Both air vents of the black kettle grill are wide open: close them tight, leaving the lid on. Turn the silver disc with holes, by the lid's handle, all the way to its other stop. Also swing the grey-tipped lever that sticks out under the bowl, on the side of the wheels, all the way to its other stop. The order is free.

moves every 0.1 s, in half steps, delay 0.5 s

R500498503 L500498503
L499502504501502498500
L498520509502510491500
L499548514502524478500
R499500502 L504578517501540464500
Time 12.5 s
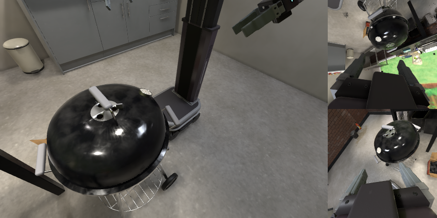C549 R453548440522561424405533499094e441444485 L558543367427567490484469406094e591439389

L513604513497554451500
L519620495488566439500
L521626465473578432500
L507620428456588430500
L472604392439594439500
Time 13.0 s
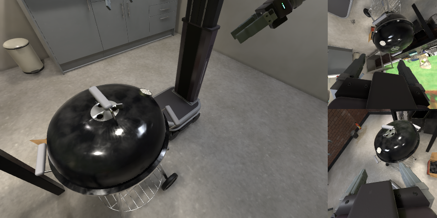C549 R454548440522561424405532499094e441444485 L558551369434575499470472409094e589441387

L419580369424600453500
L357550375418602471500e365586554
L291526393407608491500
L218506424405616515500
L214484498426602533500
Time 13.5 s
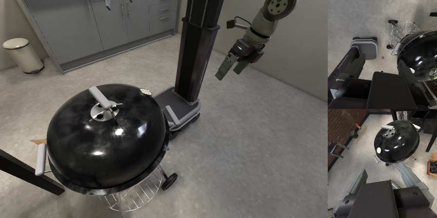C549 R453548440522561424405532499094e441444485 L561582360487599505411491455094e569456372

L272472551447582536500
L316468579462570536500
L367470580476554532500
L419478558487534523500
Re497500497 L465488530493516512500e524524559
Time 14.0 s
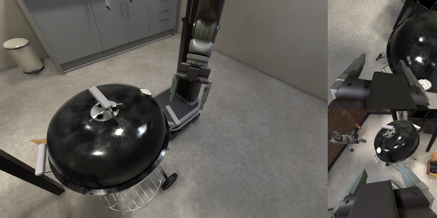C549 R453548440522561424405533499094e441444485 L515592335478582448409503542094e536476380

L490494510498506506500
hold
hold
hold
hold
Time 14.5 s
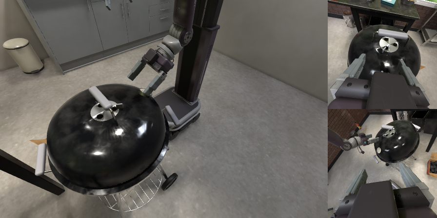C549 R453548440522561424405533499094e441444486 L478586351436559450438500579094e521485389

hold
L502496501
hold
hold
L483510489500500500460
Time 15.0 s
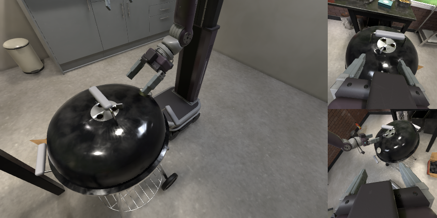C549 R453548440522561424405533499094e440444485 L477586351435557451440500580094e525487396

L463522475500500500460
L448536465500500500460
L442542460500500500482
L448542462
L457534470
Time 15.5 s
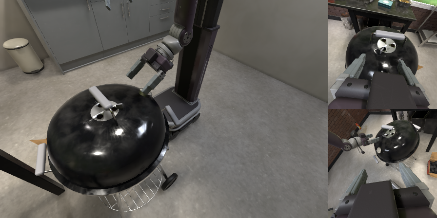C549 R453548440522561424405533499094e440444485 L477586351435557451439500580094e525486396

L470524480
L480514489498500499486
L492506501500498497500
L497502510501494498490
L494498516500488500500
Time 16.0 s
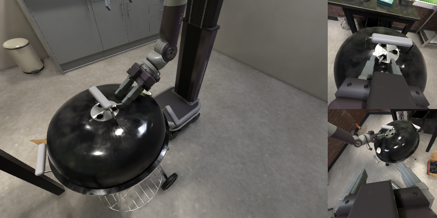C549 R453548440522561424405533499094e441444485 L463596341434557451440500580043e519499394

L489498522499482502500
L483498527500478500500
L479498529500474500500
L476498527498472499500
L477500522498472499500
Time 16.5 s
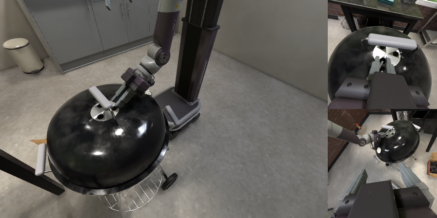C549 R453548440522561424405533499094e441444485 L459599340436558449437500578019e517505394

L477498515500476500500
L481498510500480500500
L486498507500486500500
L491498505500490500500
hold
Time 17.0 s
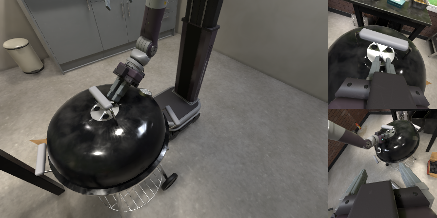C549 R453548440522561424405533499094e441444485 L454599346449558436422500563019e509505403

L495498503
hold
hold
L487498503
L481498505
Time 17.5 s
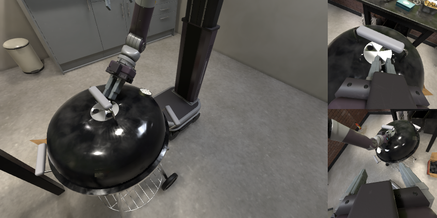C549 R453548440522561424405533499094e441444485 L450599348459558429413500550019e502506408

hold
L486496504
hold
hold
L504488514499504502524
L522478526
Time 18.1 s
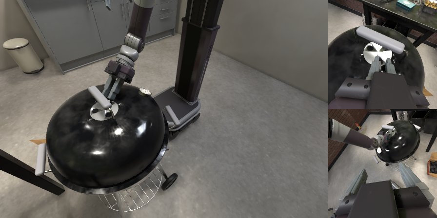C549 R453548440522561424405533499094e440444485 L449599348460558429413500550020e501506409

L549470538
Re502500501 L573470540502506501513e535454508
L591480534502512501500
R506498499 L603492525499516502500
L610504518500516500500
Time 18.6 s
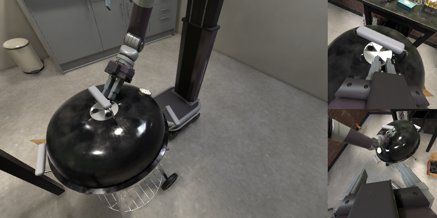C549 R453548440522561424405533499094e440444485 L450599348460558429413501550022e501505409

L608510514502518501500
L606516510502518501500
L606520507499518502500e580518447
L607526505499518502500e588526443
L604530503500518503500
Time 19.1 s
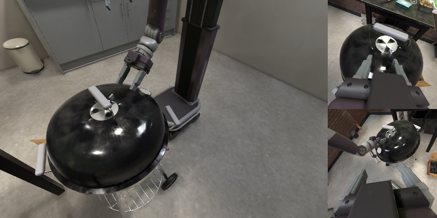C549 R453548440522560423406533498094e441444485 L468594357454558432417501556057e510495409

L602534501502516501500
L601534500500516500500
L598540503500518500500
L595544501500518500500
L590546504500516500500
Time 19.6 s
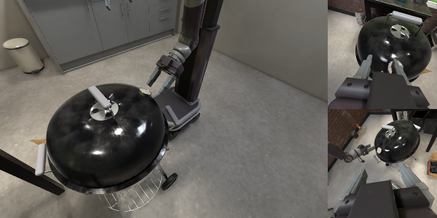C549 R453548440522561424406533499094e441444486 L496598359444558440427501569057e531497397

L580546506500514500500
L562540507501512498500
L545530506501508498500
L523516503501504498500
L507506504
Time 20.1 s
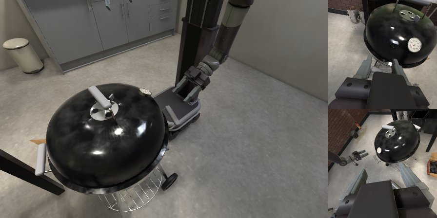C549 R453548440522561424405533499094e441444486 L523609359435557450439500580057e561507391

hold
hold
hold
hold
L499496502
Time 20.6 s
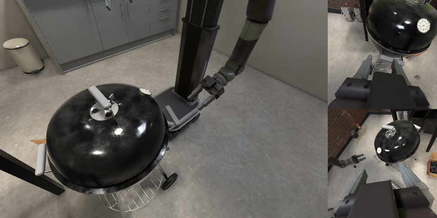C549 R453548440522561424405533499094e441444486 L538618360430557457447500585057e575517393

hold
L499498502
hold
hold
hold
R500500503 L500500503
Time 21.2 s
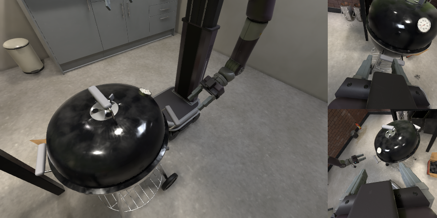C549 R453548440522561424405533499094e441444486 L538618360431558457447500585057e575517393

R500506503 L500506503
R500516503e498518499 L499514502e500518503
R500526503e500528500 L500524500e499526502
R502534501e498536499 L500534503e499536502
R502540501e497542497 L502540501e500542503
R500546503e497548497 L502544501e500548503
R500544503e499546502 L499544502e500546500
R500542503e500544500 L499542502e501544498
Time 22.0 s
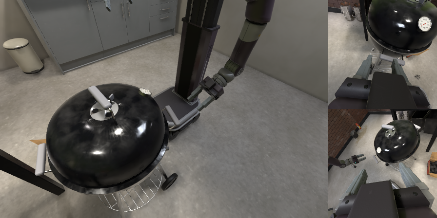C549 R453550440522561424405532499094e441446485 L538620360431558457447500585057e575519393

R500544503e500546500 L502542501e500546500
R500544503e500546500 L502542501e502546501
R500542503e500544500 L500542503e500544500
R500542503e500542500 L499542502e500544500
R500544503e500544500 L500544503e500546500
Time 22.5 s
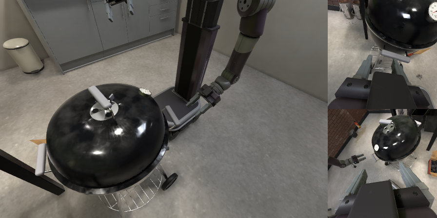C549 R453561440522561424405533499094e440457485 L537632360431558457447500585057e575530394

R500544503e500546500 L500544503e500546500
R502540501e502542501 L502540501e501542498
R502542501e500544500 L500540500e500544500
R500540503e500542500 L500540500e500542500
R500540503e502540501 L500538503e500542500
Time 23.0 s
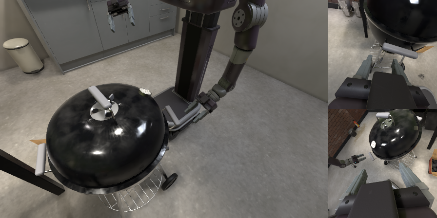C549 R453573440522561424405533499094e440469485 L538643360431558457447500585057e575542394

R500540503e500542500 L500540503e500542500
R500540503e500542500 L499540502e500542500
R499540502e500542500 L499540502e500544500
R499542502e500544500 L502540501e500544500
R502542501e500544500 L502540501e500544500
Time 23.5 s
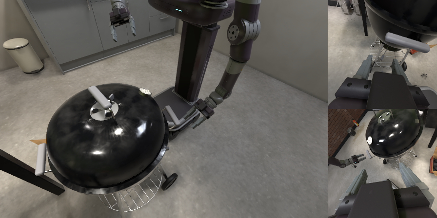C549 R453584440522561424405533499094e440480485 L538655360431558457447500585057e575554394

R500540503e500542500 L500540500e500542500
R500538503e500540500 L499538502e501540498
R500540503e500540500 L500538503e500540500
R502538501e500540500 L500538503e500540500
R502536501e502538501 L500536500e500540500
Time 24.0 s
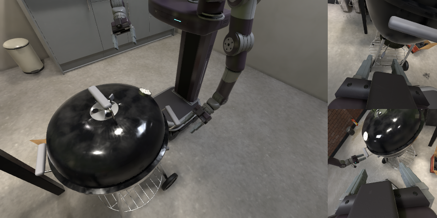C549 R453596440522561424405533499094e440491485 L538666360431558457447500585057e575565394

R500536503e502538501 L500536500e500538500
R500538503e500538500 L502536501e500538500
R500532503e502534501 L500532503e501534498
R499524502e506526502 L499524502e501528496
R499516502e506518502 L500514500e501518496
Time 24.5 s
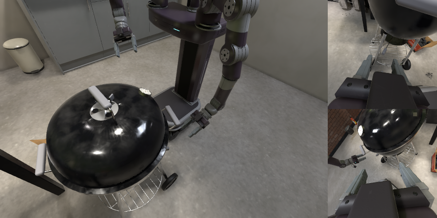C549 R453606440522561424405533499094e440502485 L538677360431558457447500585057e575575394

Re502508501 Le500508500
Re500502500 Le500504500
hold
hold
hold
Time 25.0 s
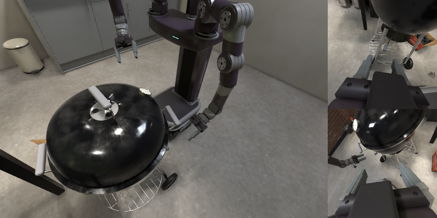C549 R453615440522561424405533499094e441511485 L537686360431558457447500585057e575584393

R502504501e498506499 L500504503e500508500
R502516501e498520499 L500516503e500520500
R500534503e494534498 L499532502e499536504
R500542503e494544498 L500540500e499544504
R499540502e497542497 L500540500e500542503
R502536501e500538500 L502536501e500540500
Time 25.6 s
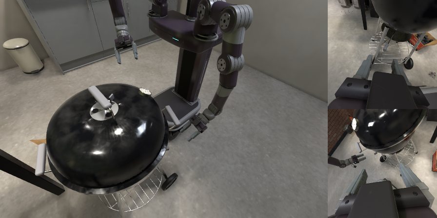C549 R453616440522561424405533499094e441512486 L538687360431558457447500585057e575585393

R502534501e502536501 L500534503e500536500
R500532503e502534501 L500532503e501534498
R500522503e507524504 L500520500e501524496
hold
hold
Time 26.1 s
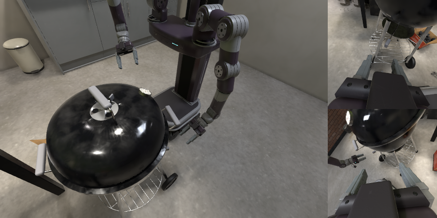C549 R453625440522561424405533499094e440520485 L538696360431558457447500585057e575594394

hold
hold
hold
L480498496
L455500489
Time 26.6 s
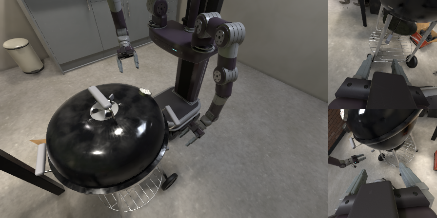C549 R453631440522561424405533499094e441527486 L538701360431558457447500585057e575600393

L431502480
L418506474
L416514470
L423520471
L438522475
L452520479
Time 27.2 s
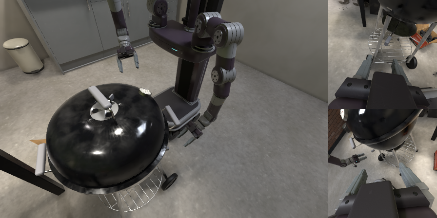C549 R453631440522561424405533499094e441527486 L533702359431558457447500585057e571600392

L467518483
L479512491499498502486
L489506504
L494500516498496499489
L492498532498494499500
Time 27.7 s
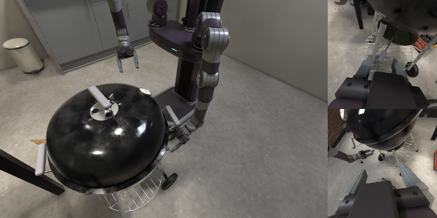C549 R453631440522561424405533499094e441527485 L513706351431558457447500585057e554605390

L486498545500490500500
L480500559500488500500
L474498566500488500500
L468498570500486500500
L463498568500486500500
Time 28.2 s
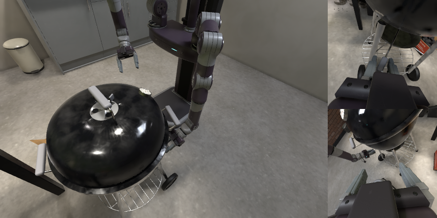C549 R453631440522561424405533499094e441527486 L507709350431557455446500584033e549609392

L459500565500486500500
L455500561497486500500e430502567
L452498559497484500500e429502574
L447498555500484500500e431500575
L445500551500484500500
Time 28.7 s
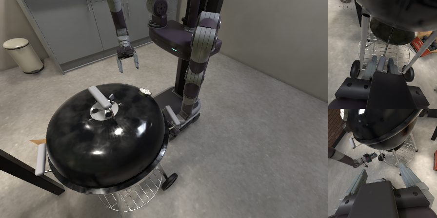C549 R453631440522561424405533499094e441527486 L501709365436557449437500578033e540607400

L443498544500486500500
L444498537500486500500
L445498530500488500500
L451498525500488500500
L457498521500490500500
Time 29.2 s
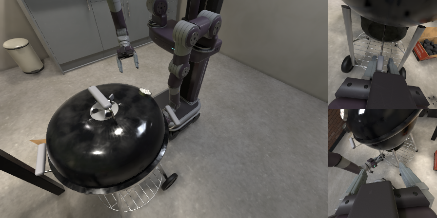C549 R453631440522561424405533499094e441527485 L488709381444557440427500569033e522607416

L463498516500492500500
L470498511500494500500
L476498507500496500500
L483498504500498500500
L492498504500498500500
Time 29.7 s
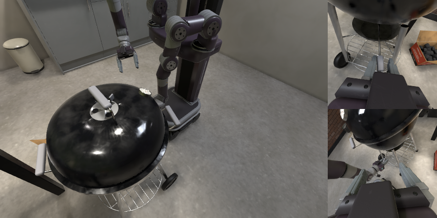C549 R453631440522561424405533499094e441527485 L474709390452557434419500559033e510608432

hold
hold
L496498502
L492498504
hold
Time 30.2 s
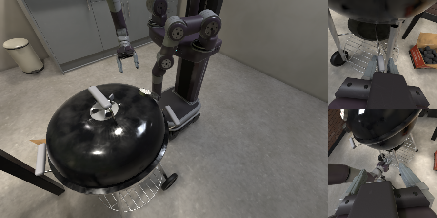C549 R453631440522561424405533499094e441527485 L466709393455557431416500555033e506609436

hold
R500498500
Le488498498
Re502500501 Le470496496
hold
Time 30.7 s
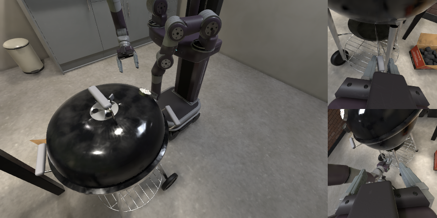C549 R453631440522561424405533499094e441527485 L466709393456557431415500553034e505609437

hold
hold
hold
hold
L501492511502504501540
L513482521502504501540
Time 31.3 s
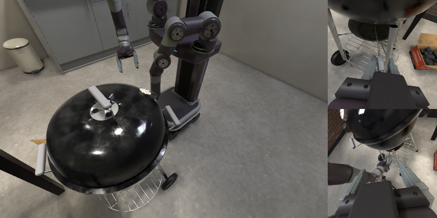C549 R453631440522561424405533499094e441527485 L466709394457557430415501553034e501608436

L526468534499502502540
L541462539500500500526
L551456542500500500500
L558452543
R502498501 L560454537
L558458530
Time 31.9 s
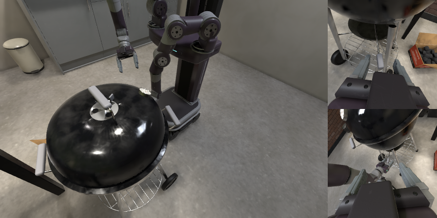C549 R453631440522561424406533499094e441527486 L467707397456557431416500554076e501606437

R501500498 L504500498500500500500
hold
hold
hold
hold
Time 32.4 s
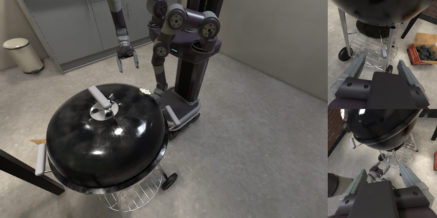C549 R453631440522560424406533499094e441527485 L476698405455557431416499554093e500596445

hold
hold
hold
hold
hold
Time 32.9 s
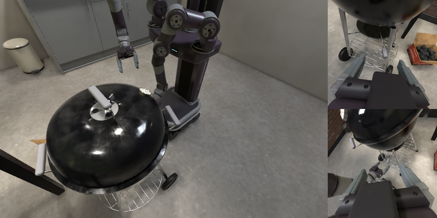C549 R453631440522561424405533499094e441527485 L476698404455558431416499554093e500597445

hold
hold
hold
hold
hold
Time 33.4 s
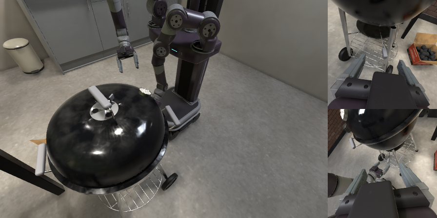C549 R453631440522561424405533499094e441527485 L476698404455558431416499554093e500597445

done
